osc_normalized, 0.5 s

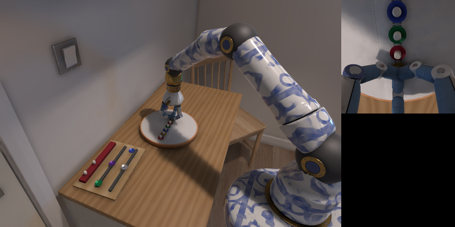R 568 -246 37, 0 0 -100, 92 -39 0, 0, tips 0 -7 133, 6 4 133, -7 4 133. Base. Camera 204 462 626, 38 -72 -58, -88 -48 3

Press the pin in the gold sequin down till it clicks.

[-0.003, 0.000, -0.019, 0.000, 0.000, 0.000, 0.75, 0.000, 0.058, -0.058, -0.073, -0.042, -0.092, 0.071, -0.041, -0.091, 0.000, 0.000, 0.000]
